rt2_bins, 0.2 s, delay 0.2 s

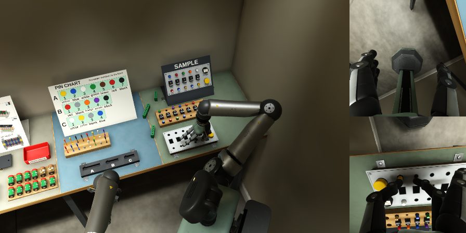R 238 -498 913, 2 2 -100, 76 65 3, 22, tips 0 -20 144, 23 100 131, 0 19 147, -23 100 131. L 484 23 946, 0 0 -100, 0 -100 0, 126, tips 0 76 145, 23 -74 147, 0 -74 147, -23 -74 147. Base. Camera 5 425 2385, 23 -55 -80, -93 -38 0

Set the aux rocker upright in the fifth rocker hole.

0 155 110 129 128 128 128 202 128 132 126 128 128 128 128 128 128 128 128 128 128 128 128 128 128 128 0 128 128 128 128 128 128 128 128 128 128 128 128 128 128 128
